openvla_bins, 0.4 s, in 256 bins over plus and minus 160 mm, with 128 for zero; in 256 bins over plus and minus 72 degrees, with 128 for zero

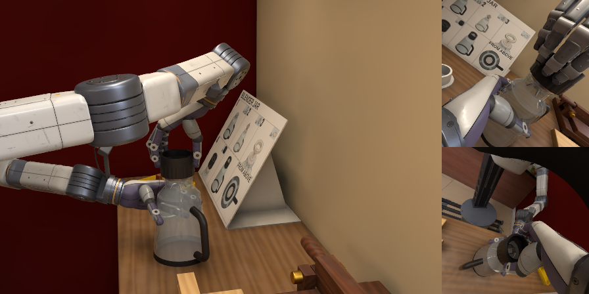R -91 29 1047, 2 96 29, -100 -1 10, 63, tips 15 9 125, 21 87 125, 4 87 125, -13 79 122, -28 82 109. L -91 140 1090, 72 49 -48, -65 23 -73, 96, tips 15 13 123, 21 -102 126, 5 -100 126, -12 -101 122, -28 -95 107. Base. Camera 541, -2 -96 -29

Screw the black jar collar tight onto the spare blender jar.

130 135 131 128 128 128 127 128 128 128 128 128 128 127 128 129 128 127 128 128 128 128 128 128 128 128 128 128 222 128 129 128 128 128 128 128 128 128 128 129 128 128 128 128 128 128 128
